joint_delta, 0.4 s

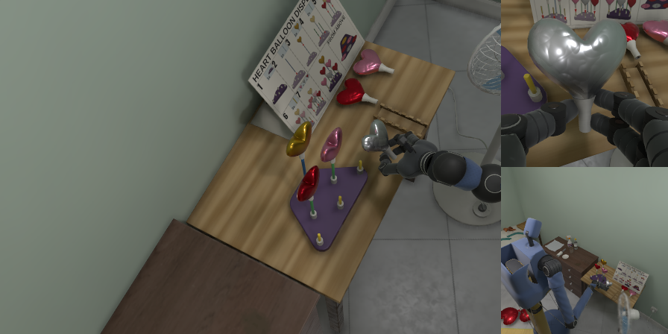R joints -12 28 -8 111 8 -60 118, 685 -445 99, 64 -25 -72, -26 -96 10, 13, tips 0 -18 175, 15 18 178, -15 17 177. Torso joints 923. Base. Camera 434 237 1526, 35 -29 -89, -83 -54 -16

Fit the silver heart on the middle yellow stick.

R462447400510734716398488t500526487i500478491m500481492 B500500500
